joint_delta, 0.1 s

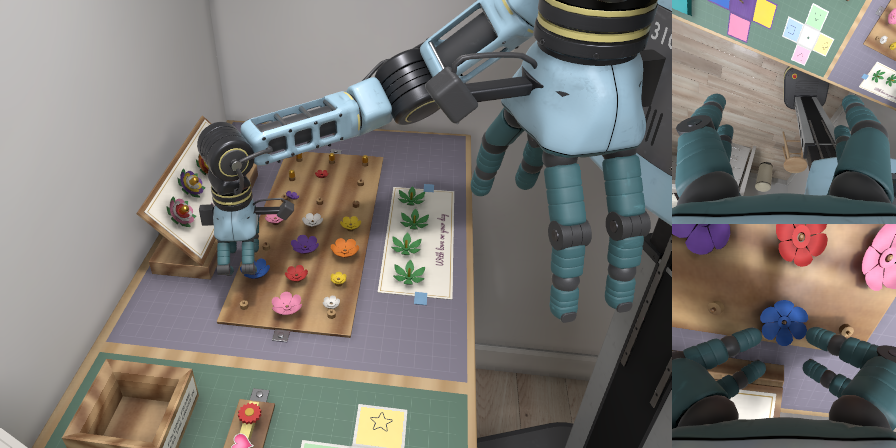R joints 37 23 -33 64 -144 88 116, 542 -261 24, 0 0 -100, 17 99 0, 37, tips 19 -26 111, 19 26 111, -19 26 111, -19 -26 111. L joints 140 63 -104 124 -54 103 -28, 330 220 440, 0 0 -100, 0 -100 0, 112, tips 19 66 131, 19 -66 131, -19 -66 131, -19 66 131. Torso joints 787. Base. Camera 534 523 715, -15 -77 -62, -98 20 -2

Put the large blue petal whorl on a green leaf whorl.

R499493496477497480494501t500499500i500501500m500501500r500500500 B500500500
